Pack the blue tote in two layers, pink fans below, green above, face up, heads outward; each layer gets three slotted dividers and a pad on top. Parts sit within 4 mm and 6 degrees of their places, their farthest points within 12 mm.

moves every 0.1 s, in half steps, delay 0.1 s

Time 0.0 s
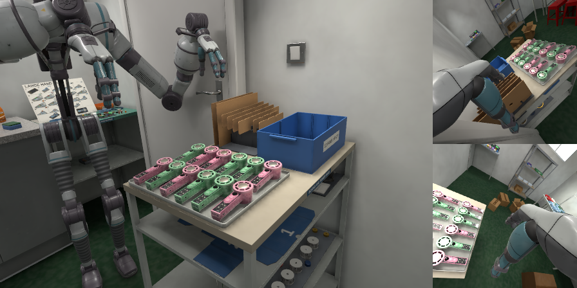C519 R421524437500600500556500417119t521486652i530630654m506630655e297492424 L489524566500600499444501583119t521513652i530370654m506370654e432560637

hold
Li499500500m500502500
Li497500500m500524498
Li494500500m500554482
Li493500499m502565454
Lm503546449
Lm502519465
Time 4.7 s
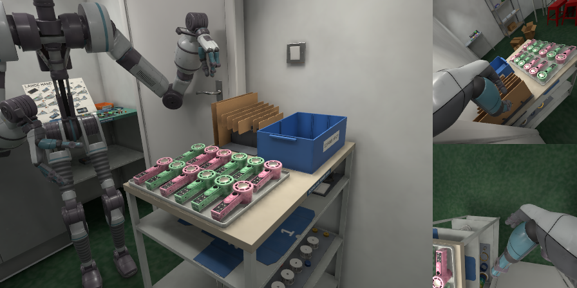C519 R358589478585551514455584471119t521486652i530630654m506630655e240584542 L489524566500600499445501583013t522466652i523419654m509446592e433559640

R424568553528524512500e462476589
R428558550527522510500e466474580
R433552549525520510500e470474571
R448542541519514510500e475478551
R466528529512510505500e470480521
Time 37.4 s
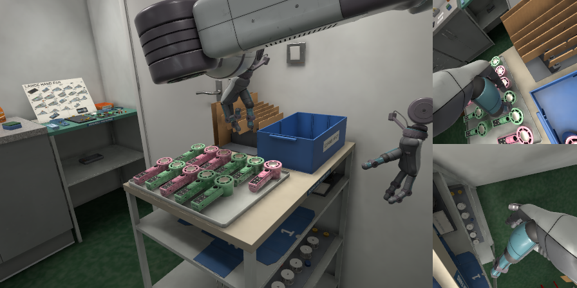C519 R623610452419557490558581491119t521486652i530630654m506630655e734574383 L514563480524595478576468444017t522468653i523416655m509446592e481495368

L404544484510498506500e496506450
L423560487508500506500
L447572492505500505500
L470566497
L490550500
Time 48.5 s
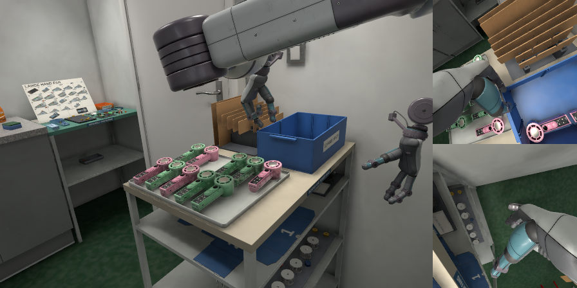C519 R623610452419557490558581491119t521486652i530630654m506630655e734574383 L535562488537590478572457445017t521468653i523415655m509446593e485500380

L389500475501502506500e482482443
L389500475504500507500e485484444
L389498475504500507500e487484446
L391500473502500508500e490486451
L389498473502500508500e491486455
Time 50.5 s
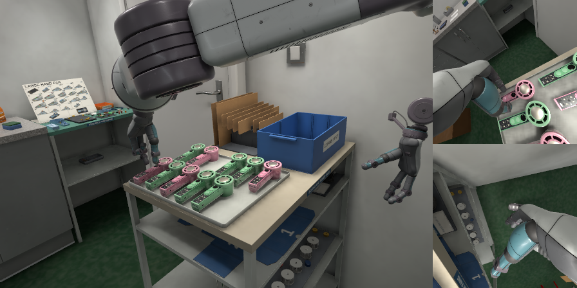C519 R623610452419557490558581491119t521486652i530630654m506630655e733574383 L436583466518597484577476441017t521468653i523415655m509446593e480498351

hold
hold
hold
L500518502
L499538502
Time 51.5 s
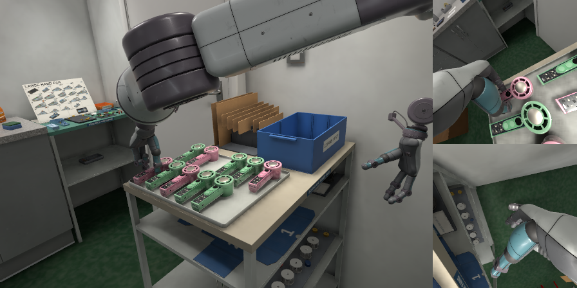C519 R623610452419557490558581491119t521486652i530630654m506630655e734574383 L436593467518597485578476441017t521468653i523415655m509446593e481503353

hold
hold
Lt500498500i500503500
Lt500495500i501507500
hold
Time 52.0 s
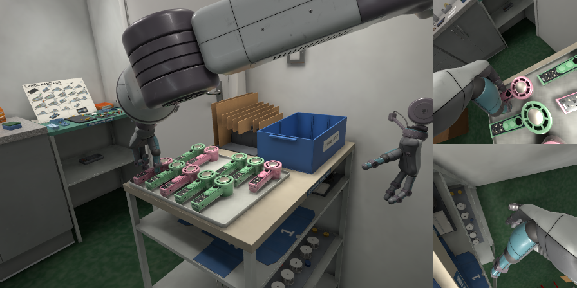C519 R623610452419557490558581491119t521486652i530630654m506630655e734574383 L436593467518597485578476442015t521467653i523417655m509446593e481502353

Lt500495500i501507500
Lt501495499i501507498m500500499
Lt501488497i502513496m500500496
L500496500t502482495i503518494
L500478500m500500496
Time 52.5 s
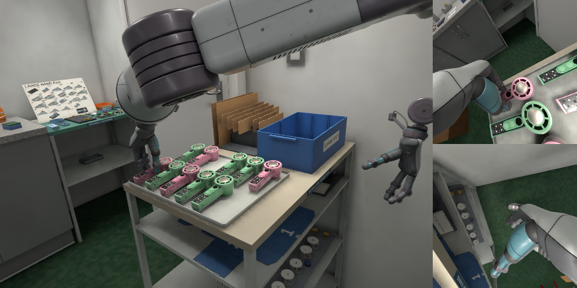C519 R623610452419557490558581491119t521486652i530630654m506630655e734574383 L436593467518597485578476442011t521465653i524421655m509445590e481502353

L500456500t502481495i503519494m500500496
L502430500500502500500m500500496
L507410503500504498500m500500496
L518396506500512498500e490458486
L529394510498522499500t502482495i502519494m500500496e491456488
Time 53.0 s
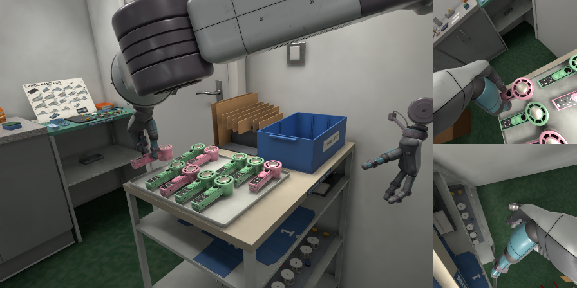C519 R623610452419557490558581491119t521486652i530630654m506630655e733574383 L437576467518597484576476440010t522464653i524421655m509445584e479497350

L549400515497536497500e492462492
L567414521499548494500m500500496e495472497
L578432525499558494500e497480503
L582450526497562497500e497486513
L586474525495562495500e499496521
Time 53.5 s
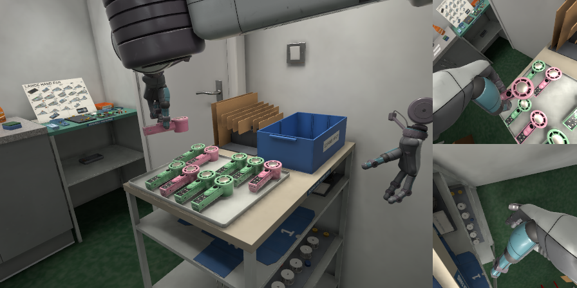C519 R623610452419557490558581491119t521486652i530630654m506630655e734574383 L453553471511597477545474415010t522464653i523421655m509445579e478488348

L585480527497562495500e500500527
L585486527497564495500e502502533
L586496525495564497500e503506538
L586500525495562497500e504506544
L587500527495562497500e507506548
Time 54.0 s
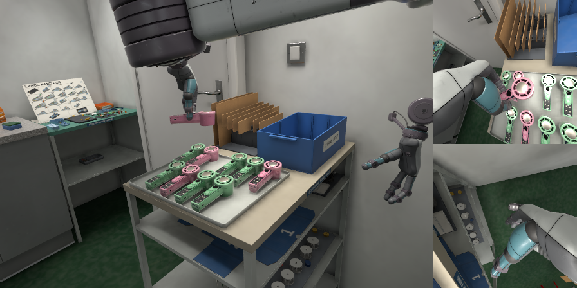C519 R623610452419557490558581491119t521486652i530630654m506630655e734574383 L475550477496595470491470405010t522464653i523421655m509445579e478488355

L588502524495562497500e508508552
L588502524495562497500e509508555
L588502524496562499500e510508557
L588500522496562499500e512506561
L585500521494562501500e515506562
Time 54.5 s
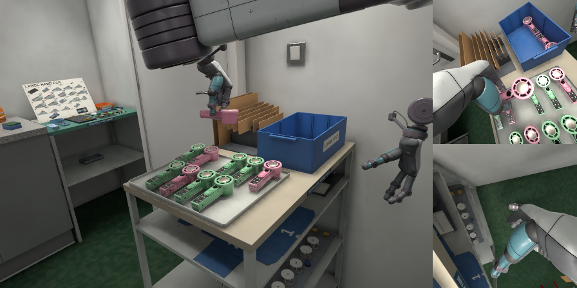C519 R623610452419557490558581491119t521486652i530630654m506630655e733574383 L497550484480594474440467427010t522464653i523421655m509445579e480489368

L586498523494562501500e518504566
L586500523496562501500e518504568
L585498521496562501500e520502565
L585500519497562503500e524500566
L583500519497562503500e526500568
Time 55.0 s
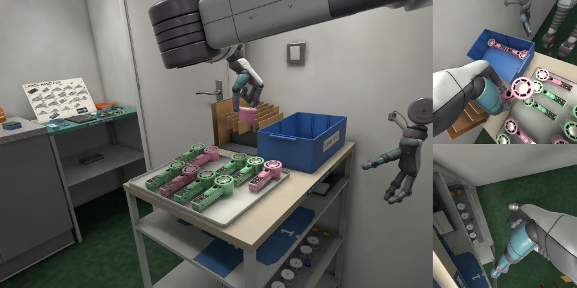C519 R623610452419557490558581491119t521486652i530630654m506630655e733574383 L520550490465593487411463474010t522464653i523421655m509445579e484490385

L583502519497560503500e528500567
L585508519497560503500e530502567
L583506519499562504500
L581510520499560504500
L576518519499556502500
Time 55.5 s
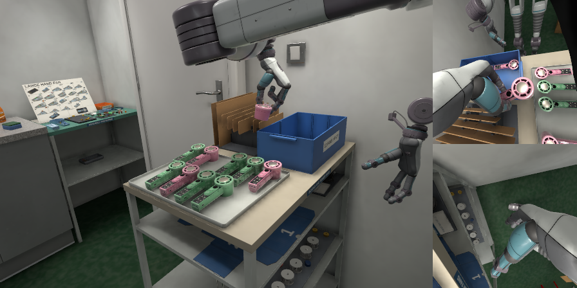C519 R623610452419557490558581491119t521486652i530630654m506630655e733574383 L542551496460591508413459528010t522464653i523421655m509445579e492491402

L568526517499552502500
L547534509499536502500
L528538504500520502500e514510517
L509524502
L502506500500502500500
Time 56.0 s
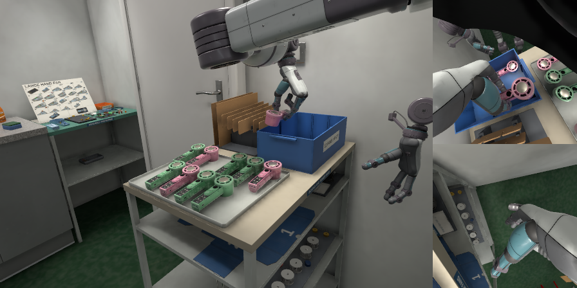C519 R623610452419557490558581491119t521486652i530630654m506630655e734574383 L555560500463590521429457556010t522464653i523421655m509445579e499494414

hold
hold
hold
L500518500500498502500
L500540498501496504500
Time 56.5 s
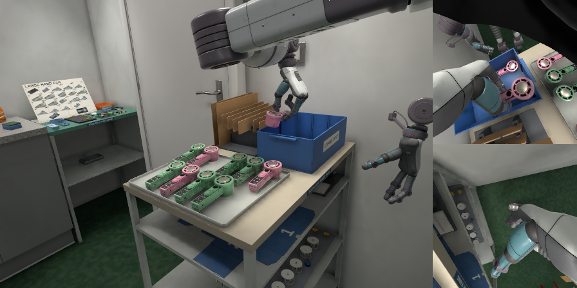C519 R623610452419557490558581491119t521486652i530630654m506630655e734574383 L555560500463590521429457556010t522464653i523421655m509445579e500494414

L498566499
L496578501
L498588499e510538498
L500586500e512536497
L498570500e512532497
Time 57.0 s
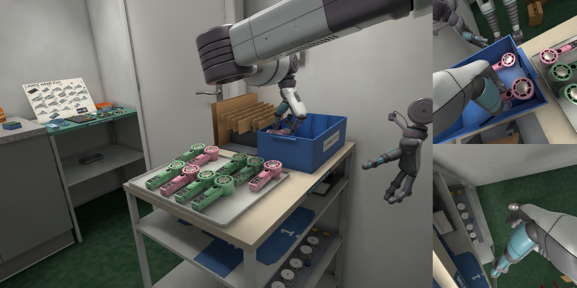C519 R623610452419557490558581491119t521486652i530630654m506630655e734574383 L555580500461590521428456554010t522464653i523421655m509445579e502503414

L498554499e507524496
L498536500
L500524500
L500510500
hold
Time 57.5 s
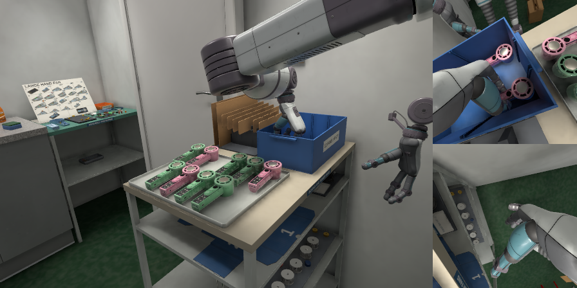C519 R623610452419557490558581491119t521486652i530630654m506630655e734574383 L554592500461590521428456554010t522463653i523421655m509445579e504509413

hold
L500500500t501487496i502514496m500499500
Lt501495499i501505499
Lt500501500i500499500m500501500
Lm500501500
Lt500501500
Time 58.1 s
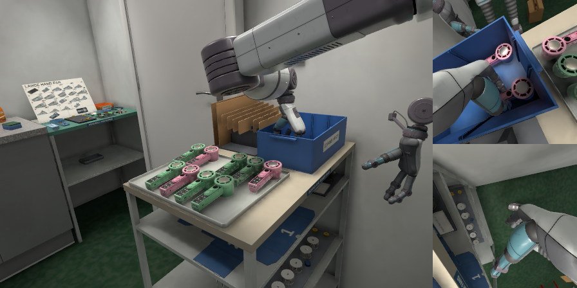C519 R623610452419557490558581491119t521486652i530630654m506630655e734574383 L554592500461590521428456554012t522464653i523419655m509445579e504509413

Lt500501500i500500499
Lt500503500i499498500
Lt500504500i499496500
Lt501504500
Lt501501500m500500502
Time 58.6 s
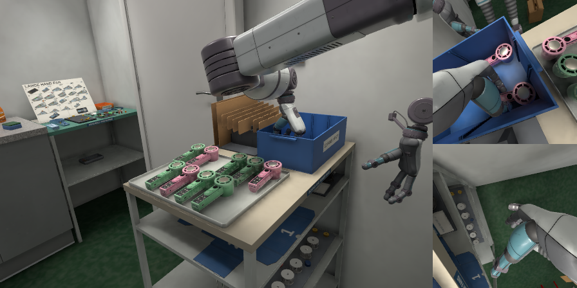C519 R623610452419557490558581491119t521486652i530630654m506630655e734574383 L554592500461590521428456554017t521468653i523416655m509446579e504509413

L502500501t500499500m500500507
L514498509503500503500i500501500m500500510
L527498518506500509500m500501509
L534496523507500511500m500500503
L535496525507500511500m499500503
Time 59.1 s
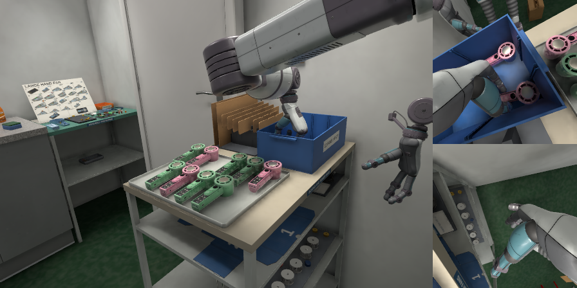C519 R623610452419557490558581491119t521486652i530630654m506630655e733574383 L557592502459588523430453553018t522469653i522415655m509446589e506509416

L524496523506500509500
L509498520506500507500m500500503
L498498517m500499502
L491498513
hold
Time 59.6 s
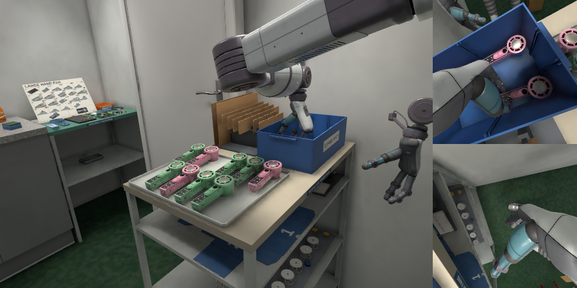C519 R623610452419557490558581491119t521486652i530630654m506630655e734574383 L562591508452584527433445551017t522469653i522415655m509446592e510509421

L498498500
L501484498
L503466497
L505444497e488468503
L502430491e484460500
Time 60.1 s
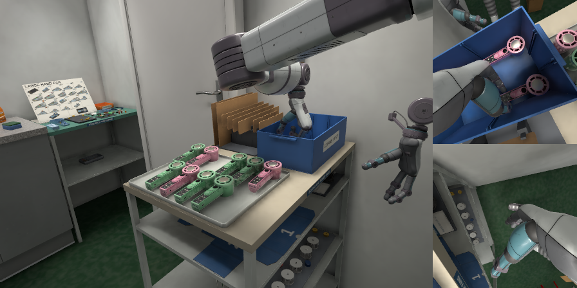C519 R623610452419557490558581491119t521486652i530630654m506630655e734574383 L561587508452584528433445551018t522469653i522415655m508446593e510507421

L492416475499500496500e471458482
L479414456496500493500
L463428431496500491500
L452450413495500487500
L446470402492500485500
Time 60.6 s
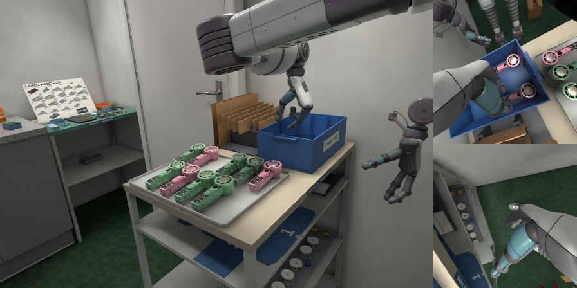C519 R623610452419557490558581491119t521486652i530630654m506630655e734574383 L558566499456586527431449552018t522469653i522415655m508446593e500497413

L445482398492500485500e443492398
L447494398492500485500e448492393
L447500398492500485500
L447508398492500485500
L445518398492500485500
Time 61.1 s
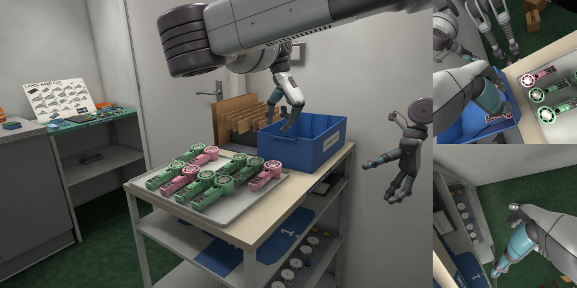C519 R623610452419557490558581491119t521486652i530630654m506630655e734574383 L544562472468592522426461554018t522469653i522415655m508446593e485495385

L448532401492498485500
L452546409493498487500e484504397
L462564429494500491500e494510423
L474576451496500493500e500518449
L488570474
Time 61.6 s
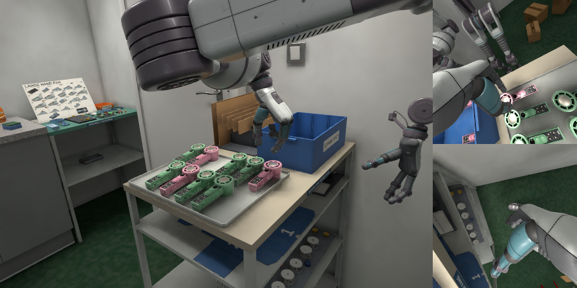C519 R623610452419557490558581491119t521486652i530630654m506630655e734574383 L532572447479596517421473556018t522469653i522415655m508446593e480497357

L496554491
L498526500
hold
hold
hold
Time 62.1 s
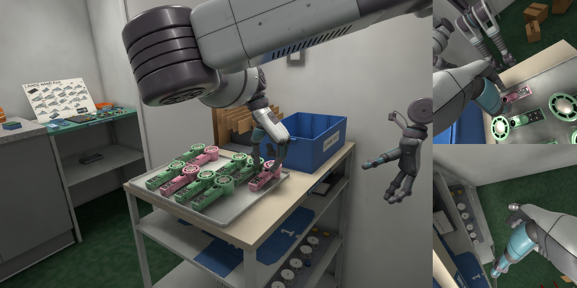C519 R623610452419557490558581491119t521486652i530630654m506630655e733574383 L530584444481597517421475556018t522469653i522415655m508446593e480501353

hold
L498518500498502500500
L499536502
L500544502
L500536500
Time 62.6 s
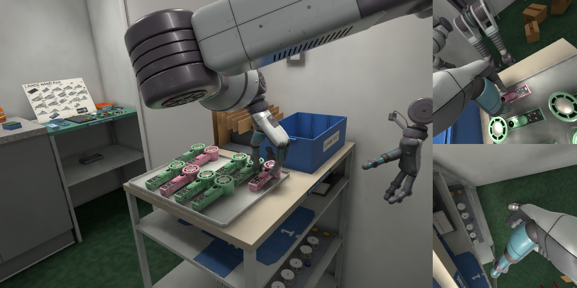C519 R623610452419557490558581491119t521486652i530630654m506630655e734574383 L530588444481597516421475557018t522469653i522415655m508446593e481503354

L500522498
L500508500
hold
hold
Lt500498500i501504500
Lt500494500i501507500
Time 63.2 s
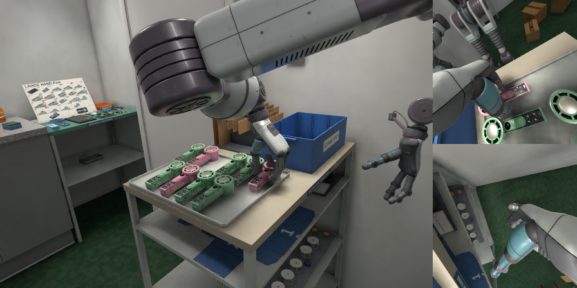C519 R623610452419557490558581491119t521486652i530630654m506630655e734574383 L530593444481597516421475557018t522469653i522415655m508446593e482505355

Li501507500
Lt500498500i500502500
Lt500494498i501508497m500500499
Lt501487496i502514495m500501496
L500496500t502482495i503519494
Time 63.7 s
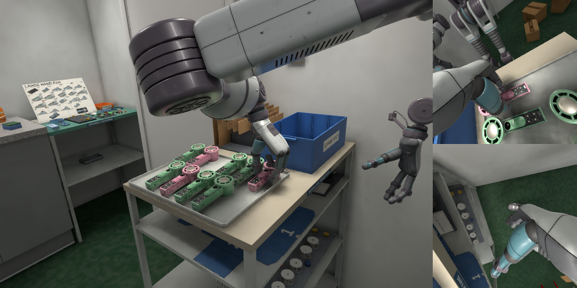C519 R623610452419557490558581491119t521486652i530630654m506630655e734574383 L530593444481597516421475557012t522466654i523420655m508446593e482505355

L500480500m500500496
L500458500m500500496
L502432501m500500496e491468496
L505414505m500500496e490460500
L510400518e491462513
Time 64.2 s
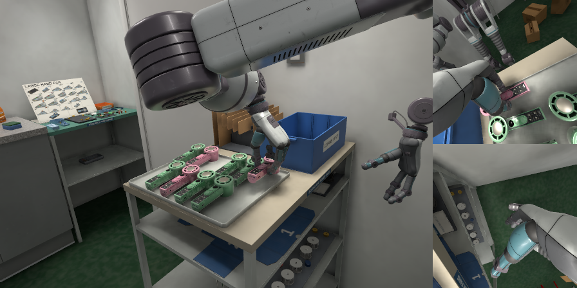C519 R623610452419557490558581491119t521486652i530630654m506630655e734574383 L530584444481597516421475557010t522464653i524422655m509446586e481501354

L518400531502502500500m500500496e494468528
L530408548502502501500e498472550
L538418565504500501500m500500497e504478569
L547436577504500501500m500499498e510486584
L551450586505500503500e516490595
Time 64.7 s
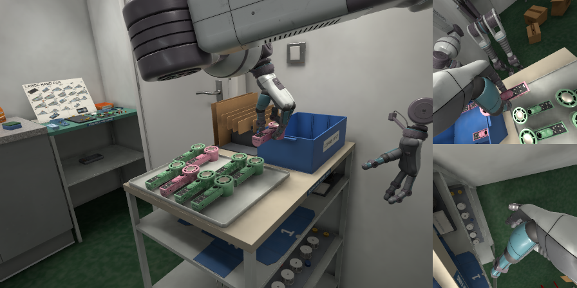C519 R623610452419557490558581491119t521486652i530630654m506630655e733574383 L536559454480596519422473557010t522464653i524422655m509446581e480493364

L555466592505502503500e524494599
L556476596507502503500e530496600
L558488595509502502500e533500597
L558494595509500502500e539502594
L558496595509500502500e545502592
